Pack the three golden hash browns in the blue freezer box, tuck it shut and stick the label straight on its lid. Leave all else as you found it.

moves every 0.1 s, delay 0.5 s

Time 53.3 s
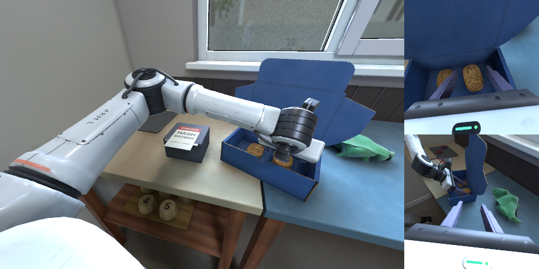C532 R606533299462565566587500550056e622546206 L569575341545570556578500437087e468521329 E534533

R499504522492498494500 L468459521499521501500
R506508524494499495500 L467458522499521502500
R510511526495499495500 L466458524499522502500
R510510524496499496500 L467459525500522503500
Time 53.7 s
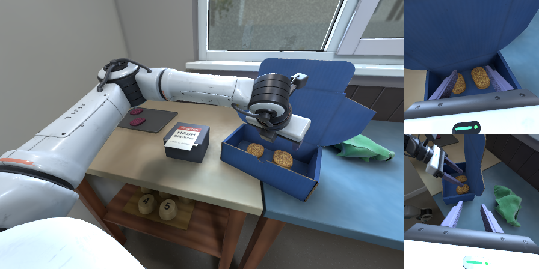C532 R605536311466577554584500554056e617536222 L560562346555570546563501423087e450518331 E534533

R507505519496499496500 L469461525501522503500
R501499514496500497500 L475466525501521503500
R494494510496501497500 L483473524501519502500
R489491505495501496500 L494483524501516502500
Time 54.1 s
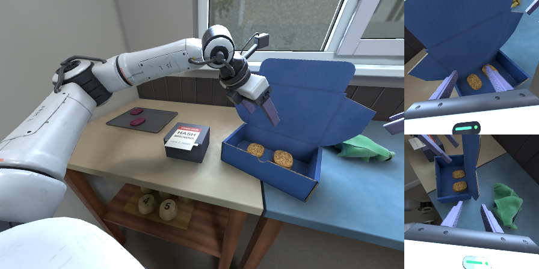C532 R607539322471585544582499557056e608527234 L546544356565572526537500407087e431519330 E534533

R486490502495501497500 L502493523500514502500
R486494501496502498500 L507504520500511503500
R488502500496501498500 L509513517500508502500
R491509500 L508519512500504502500
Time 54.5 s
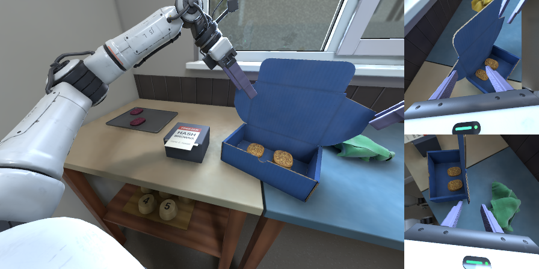C532 R607539328474589538582499557056e597517243 L535529367567574505506501400087e434517330 E534533

R494513500499500499500 L504523508500502501500
R497514499499501500500 L502521504
R499512499 L501515502
R499507500 L500508501500500500500
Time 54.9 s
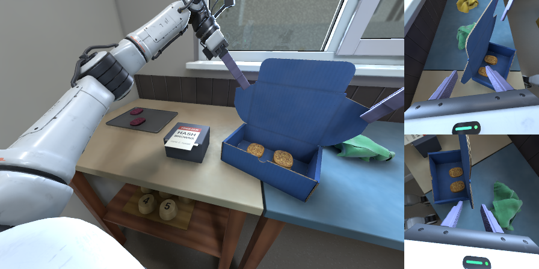C532 R601537328478592532583500556056e591513247 L537529375565576492488500401087e451515330 E534533

hold
hold
hold
R500500500500500500460 L500500500500500500460
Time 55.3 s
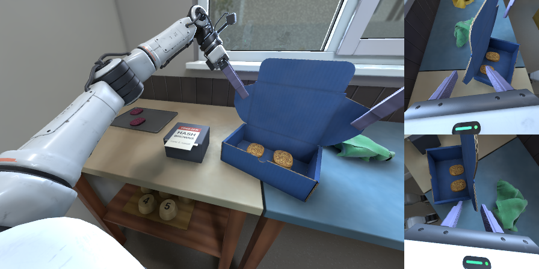C532 R599543328479593531583500556056e596519245 L538538377564576491486500401087e451519331 E534533

R500500500500500500460 L500500500500500500460
R500500500500500500460 L500500500500500500460
hold
R500500500500500500465 L500500500500500500460
L500500500500500500460
L500500500500500500460
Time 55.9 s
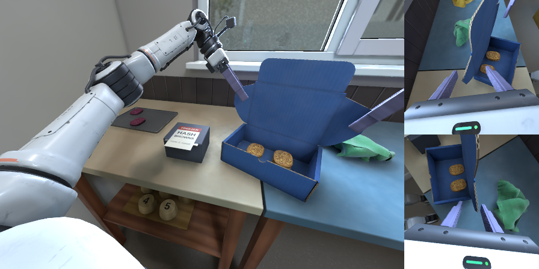C532 R599543328479593531583500556056e596519245 L538539377564576490485500401087e451519332 E534533

L500500500500500500460
L500500500500500500460
L500500500500500500469
hold
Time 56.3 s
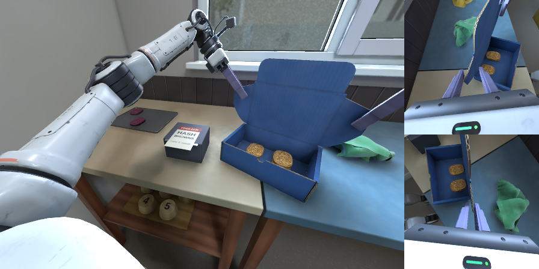C532 R599543328479593531583500556016e596519245 L538539377564576490485500401047e451519332 E534533

hold
hold
hold
hold
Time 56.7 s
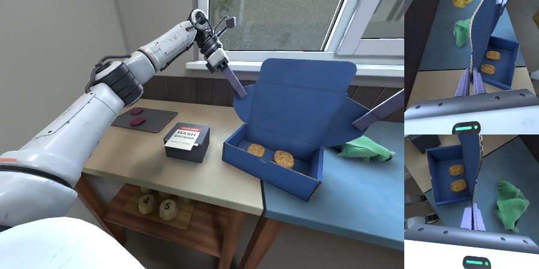C532 R599543328479593531583500556003e596519245 L538539377564576490485500401006e451519332 E534533

hold
hold
hold
R500500498500504500500 L499500500500496501500
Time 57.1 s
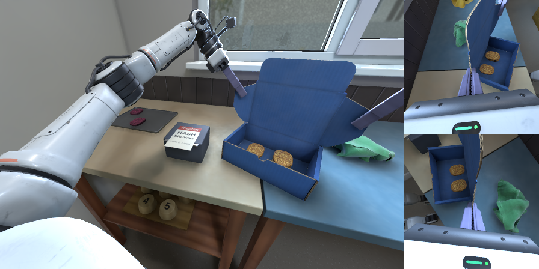C532 R599543329479593531583500556003e596519245 L538539377564576490485500401002e451519332 E534533

R497500496500510500500 L499500498500490501500
R494500494500515500500 L499500496501486500500
R492500494500517500500 L498500494500485500500
R491500494500519500500e512506489 L498500494500483500500
R489500495501523499500e511503488 L499500493501480500500
R487500496501526499500 L499500492501478499500e476492494
R487501497502527499500 L499501492501477499500e482491494
R486502498503527499500e502495496 L499501492502478498500e487492495
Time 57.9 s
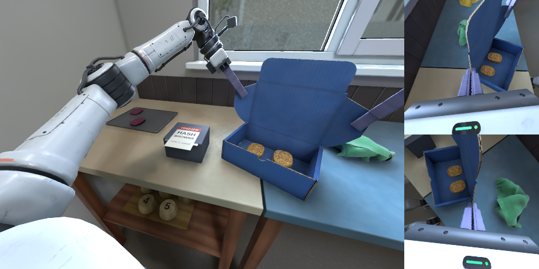C532 R597543327484593534591500542003e601524242 L538539376565576500499500400002e442520332 E534533

R486502498503527499500e500492496 L500502491502478497500
R485502498505526499500e497493501 L499502490503478496500
R485503499506525498500e495490502 L498503490504479494500
R485505499509524497500e496490501 L497505489505481492500
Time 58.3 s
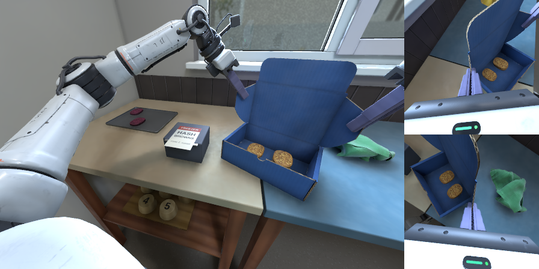C532 R592543325498592539600498509003e605525238 L538539373563575521529502404002e432518330 E534533

R485507498511523496500e497494501 L495506488507483490500
R486509496512519496500e497501504 L495507488508487490500
R489509496512512495500 L495506491508492491500
R493507497508506496500 L496505495505495494500
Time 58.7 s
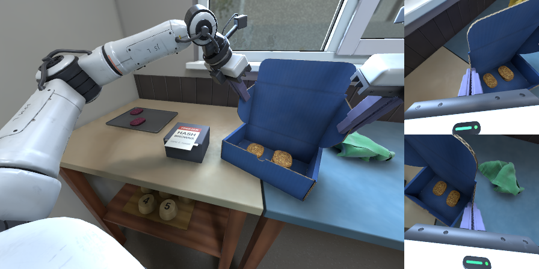C532 R586544324517589543595497469003e604521238 L537539368557569544559503420002e428515328 E534533

R497503498504503499500 L498502498502498498500
L500500500
hold
hold
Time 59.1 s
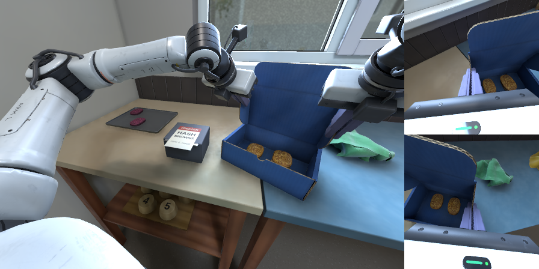C532 R580548323537579549581498442003e603521239 L536542363554555564576501435002e425517327 E534533

R499503499503500499500 L500502498500499500514
R498505498505501497500 L499504495501499499500
R497509496508501494500 L498508491501499499500
R496511495510500492500 L497512488
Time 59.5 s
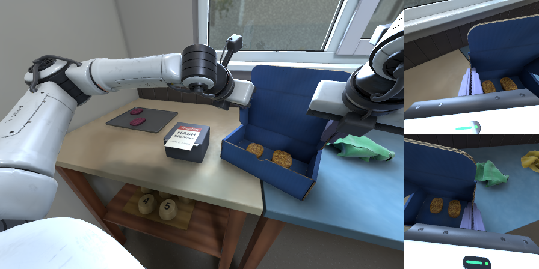C532 R578549322541575552579500439003e603521239 L535543362555551567577500437002e424517328 E534533

R496514495512500491500 L496514488
R495514495512500491500e502502498 L494513490499500501500
R495516495512500490500e498495500 L493515491498500502500
R495516496512500490500e497492502 L493516491496500503500
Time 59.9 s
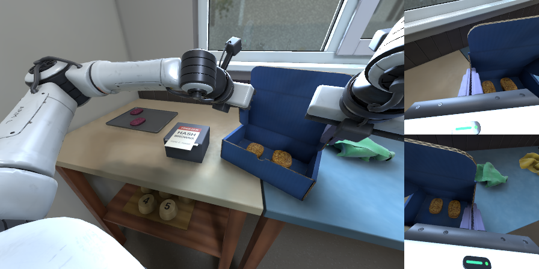C532 R578550321545570556578500438003e604523238 L534544360555547569578500438008e424518328 E534533

R496514496510500492500e493491505 L495514492496500503500
R497510498507500495500e493492505 L496510493497500502500
R498506499503500497500e496494503 L492499489
L487488483499500501500
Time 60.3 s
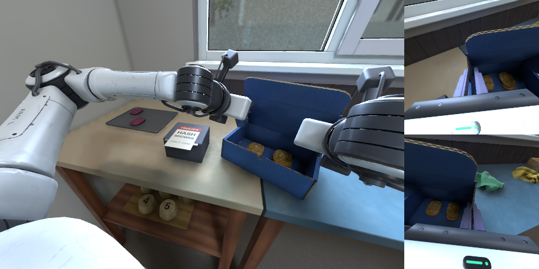C532 R576556319554550568578500438003e605524237 L532550356554549568578500438016e423520328 E534533

L484478476499501501500
L484472471498502501500
L488464464497503502500e496477489
L493460461496503504500e503470489
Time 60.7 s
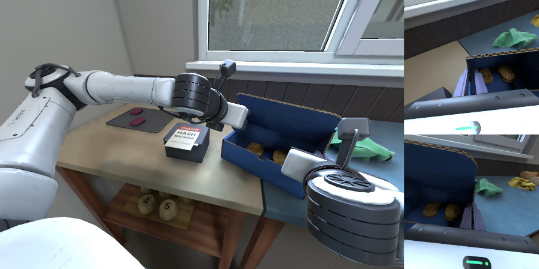C532 R574560318558535574578500438003e603520239 L529554352552554566578500438017e421520327 E534533

L500464463496504504500e510472491
L506470468496505504500e514476494
L516473477496506504500e520478496
L526473486497507504500
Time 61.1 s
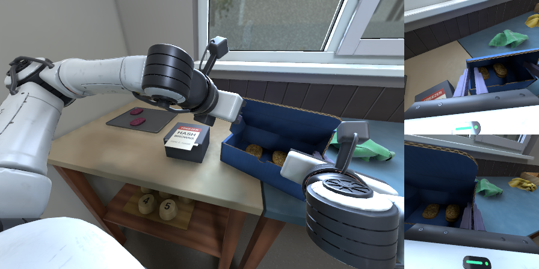C532 R574560318558535574579500438003e603520239 L523542339553556563577499436016e417514324 E534533

L536474496497508504500
L541476503496508504500
L539485507496507504500
L533496508496506503500
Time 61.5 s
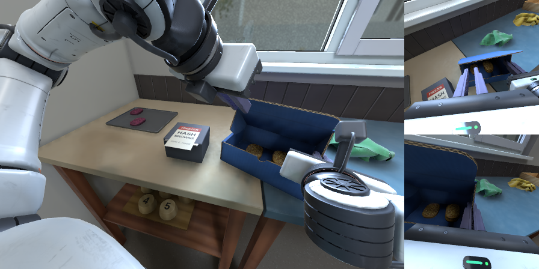C532 R574560318558535573579500438003e603520239 L525528326554563556572500430016e424503321 E534533

L525508506497505503500
L518517503497505503500
L507520497
L496520491500501501500
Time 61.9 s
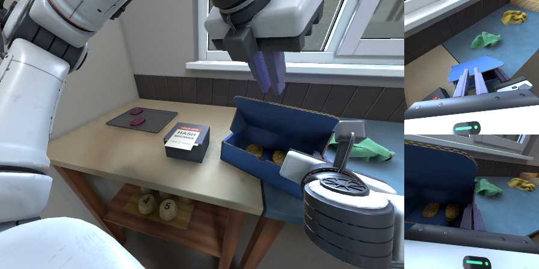C532 R574560318558535573579500438003e602520239 L541518326555570546564501423016e438497321 E534533

R501501500 L490522487e489503502
L488525485500500500500
L489528486
L490532489
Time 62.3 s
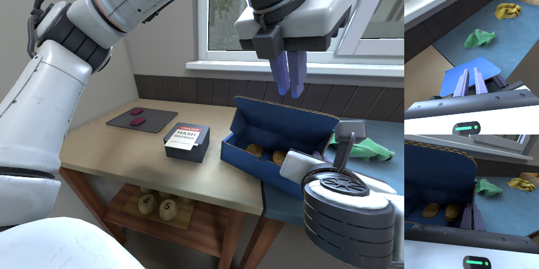C532 R574560318558535573579500438003e602520239 L549524327555574539558500419016e445499323 E534533

L494534493
L497534496
L501530501
L504524505
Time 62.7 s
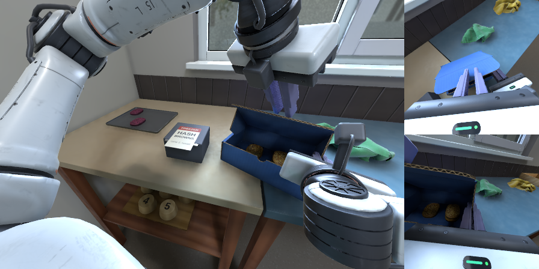C532 R574561318558534574579500438003e603521239 L545534321555574539558500419016e441502324 E534533

L500507501
L495493494
L495491494
hold
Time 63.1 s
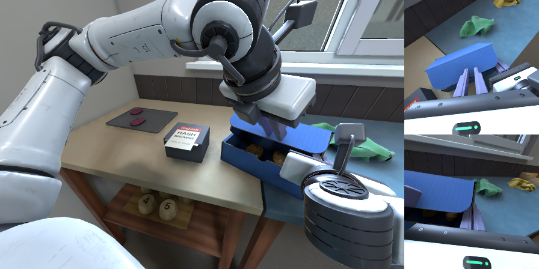C532 R574561318558535574579500438003e603521239 L543547319555574539558500419016e440506326 E534533

hold
L500500501
Le498497498
R500500500500500500540
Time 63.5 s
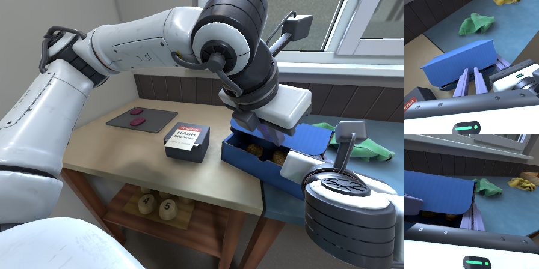C532 R575561318558536573578500438003e603521239 L542546318555574539558500419016e440506326 E534533

R500500500500500500540
R500500500501500500540
R500500500501500500540
R500500500500500500540
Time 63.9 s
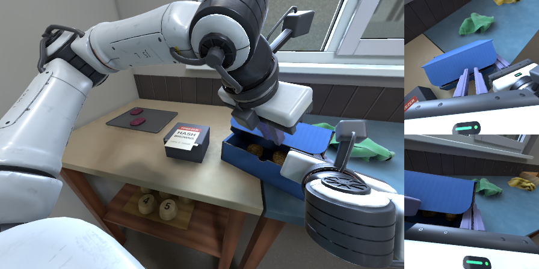C532 R575561318558536573578500438003e603520239 L542546318554574539558500419016e439505326 E534533

R500500500500500500540
R500500500500500500540
R500501500500500500540
R500500500500500500540
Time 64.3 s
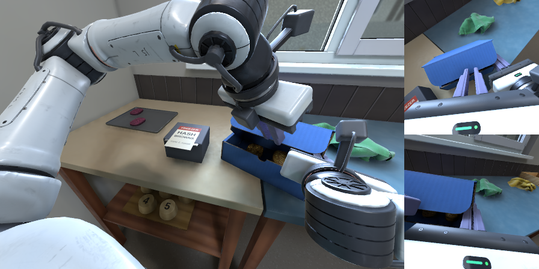C532 R575561318558536573578500438021e603520239 L542546318554574539558500419016e439505325 E534533

R500500500500500500540
R500500500500500500540
R500500500500500500540
hold
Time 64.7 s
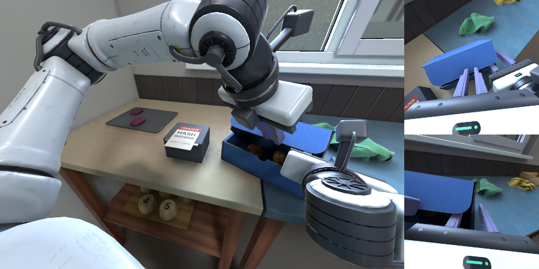C532 R575561318558536573578500438061e603520239 L542546318554574539558500419016e439505325 E534533

hold
hold
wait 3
R499500499
R493496491e494485500
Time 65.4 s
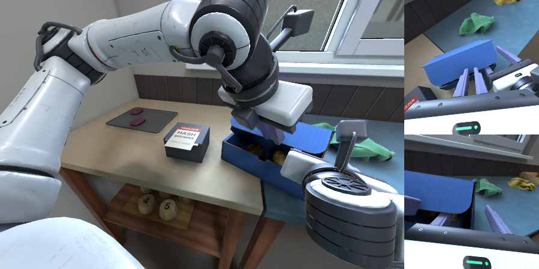C532 R575560318558536573578500438092e603520239 L542546318554574539558500419016e439505325 E534533

R485491481e488470499
R480489474500497501500e488464493
R480491472498494503500e495467484
R485494474497488507500e515481467
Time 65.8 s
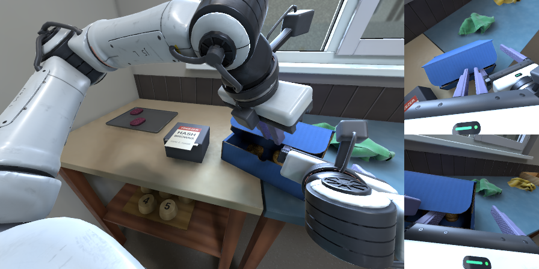C532 R575560318558536573578500438123e603520239 L542546318554574539558500419016e439505325 E534533

R490496477496483510500
R495492484497483512500e539513446
R497485492497487513500e534515448
R501479504497489515500
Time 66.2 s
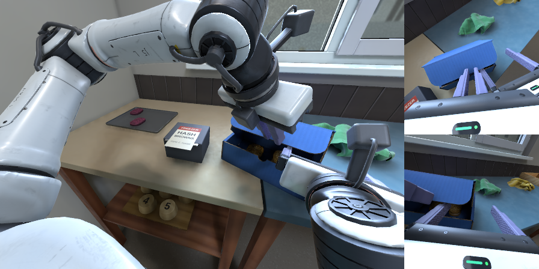C532 R567556307554537576581501442123e599507236 L542546318554574539558500419016e439505325 E534533

R505474515497490516500
R511474528495489516500
R515477539494487516500
R518484549493486515500
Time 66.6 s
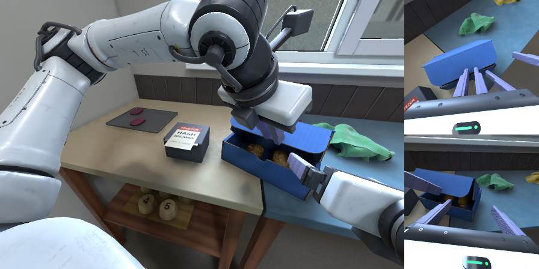C532 R564552300528548583591514461123e613509214 L542546318554574539558500419016e439505326 E534533

R517492554492486514500
R510502556492489512500
R504511555491491511500
R498519554491491509500
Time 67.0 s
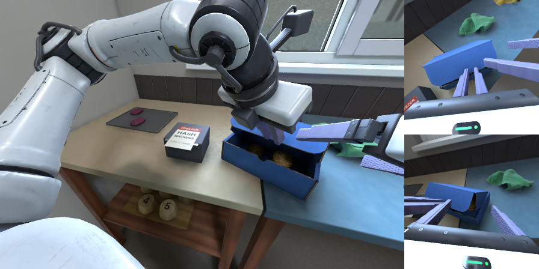C532 R568542311501558582591533475123e619516203 L542546318554574539558500419016e439505326 E534533

R495524553493491507500
R492528547494491504500
R491528538496491502500
R489527523497493501500
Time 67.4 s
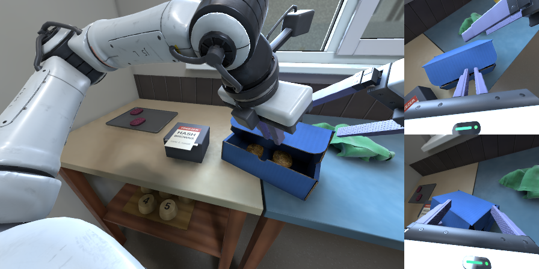C532 R573541335476565572586549485123e615521220 L542546318554574539558500419016e439505325 E534533

R489526510498496500500
R490522501499498500500
R492517496
R495510496
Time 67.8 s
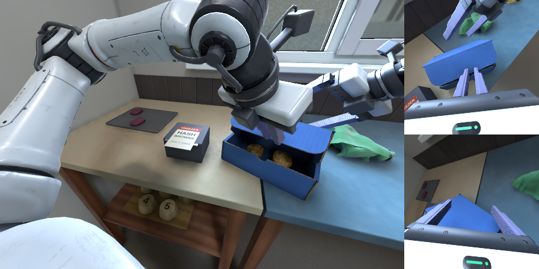C532 R571551355460569561583555492123e602527242 L542546318554574539558500419016e439505325 E534533

hold
hold
hold
R498500498 L504509507
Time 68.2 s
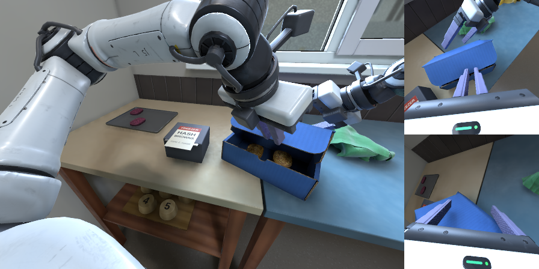C532 R567560357457569558583555495123e600531245 L542546318554574539558500419016e439505325 E534533

R497499497499499501500 L508518513500501500500
R499500498500500500500 L509519514
R498501499501500499500 L508514511
R498501499503500498500 L506513508
R498501499504500497500 L505514506
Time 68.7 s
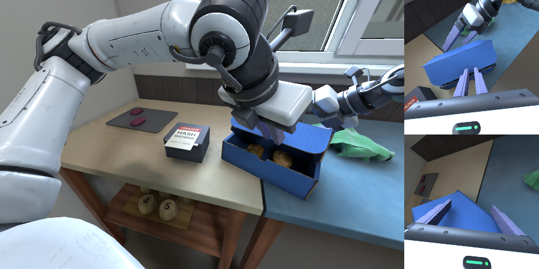C532 R566561356457569558583555495123e601532244 L543546318554574539558500419016e439506326 E534533

R499502499505500495500 L504514504
R498502498506500495500 L503514503
R498502498507500495500 L501514501
R498503498508500494500e510498487 L500513500
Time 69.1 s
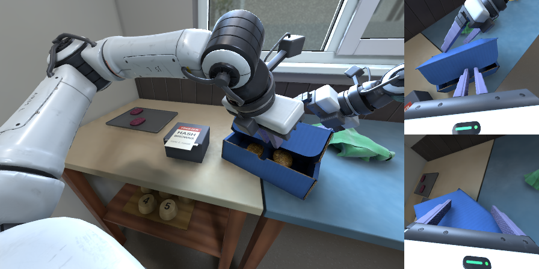C532 R566561355458569559584554496123e602532243 L546553323555574539557500418016e441510328 E534533

R499503498509500493500 L500513499
R499504498509500492500 L499512499
R499505498509500492500 L499507499
R498505497509500492500 L499502499
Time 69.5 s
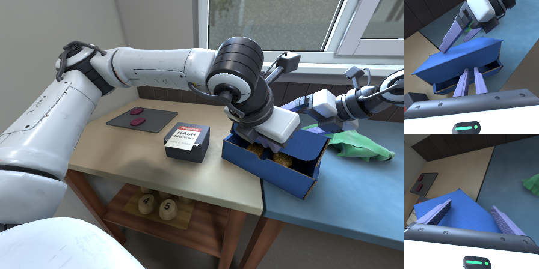C532 R565561355463566565588548501123e606532239 L547559325555574539557500418016e441512329 E534533

R498507497508500491500 L499500498
R498509497507499491500 L499498498
L499497499
R499509499500499497500
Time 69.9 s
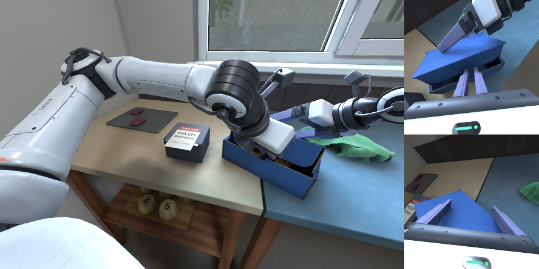C532 R565562354470560575592538507123e610532233 L546564324555574538557500418016e441514330 E534533

hold
hold
R500510498501499494500
R500512498505499490500 L500496501
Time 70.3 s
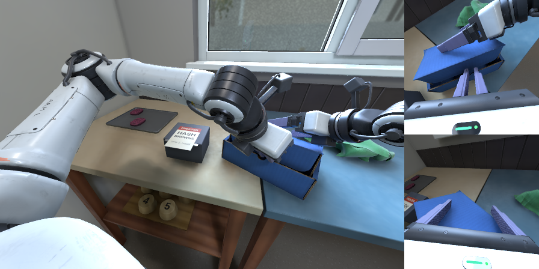C532 R564561354476551583595528511123e612532230 L546565323554575538558500418016e441515330 E534533

R499514498507500489500 L495493495
R499514498507500489500 L489489490
R499513499507499490500 L483485492e483492495
R500507500507499491500 L477485497e475495494
